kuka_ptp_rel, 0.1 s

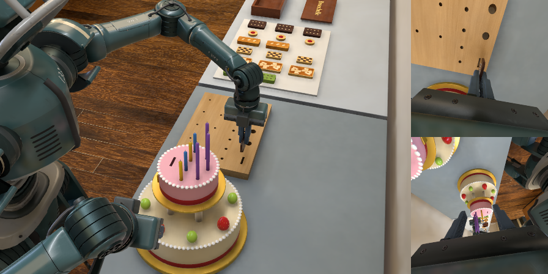R joints 89 73 -64 112 -53 86 -45, 379 -228 1193, 0 62 -79, -100 0 0, 60. L joints 90 53 -101 90 -90 78 -58, 500 300 963, 1 -1 -100, 99 -10 1, 4. Torso joints 457. Base. Camera 586 -682 1822, -15 74 -66, 98 20 0

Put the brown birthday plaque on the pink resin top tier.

R: PTP_REL {A1 -0.48, A2 0.27, A3 -0.23, A4 0.32, A5 -0.24, A6 -0.51, A7 -0.37}
L: PTP_REL {A1 2.29, A2 0.14, A3 0.32, A4 1.06, A5 1.30, A6 2.08, A7 0.79}
L: GRIP(0.1)
SET_torso({t1 4.0})
